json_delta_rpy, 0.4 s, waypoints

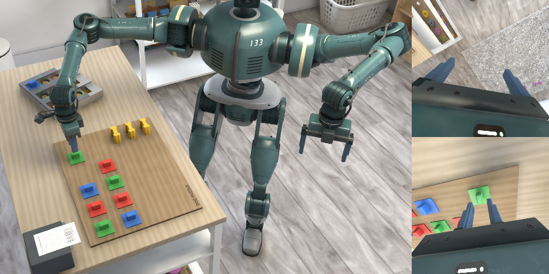R 457 -472 921, -1 0 -100, -75 -66 1, 30. L 441 327 1086, 0 0 -100, 0 100 0, 110. Base. Camera 1539 248 2092, -72 -18 -67, -26 97 2

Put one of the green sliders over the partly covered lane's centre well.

{"right": {"position": {"x": -0.1, "y": 1.1, "z": -30.6}, "rotation": {"roll": 0.1, "pitch": -0.6, "yaw": -1.1}}}
